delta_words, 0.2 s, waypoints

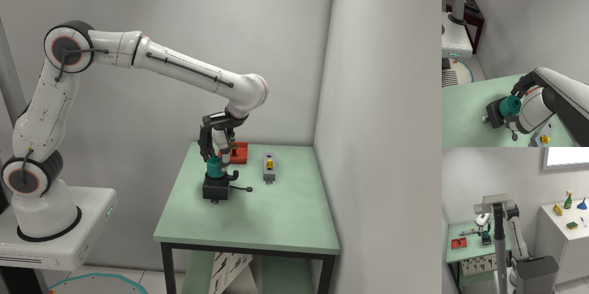R -20 526 897, 1 100 1, -52 0 86, 61, tips 22 25 176, 34 107 178, 8 107 178, -14 57 94, -30 55 84. Camera 1465, 0 47 88, 100 1 0

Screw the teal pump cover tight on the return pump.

R down 1 near 1 tipleft 1 open 1t500500500m500500500r500500500l500500500
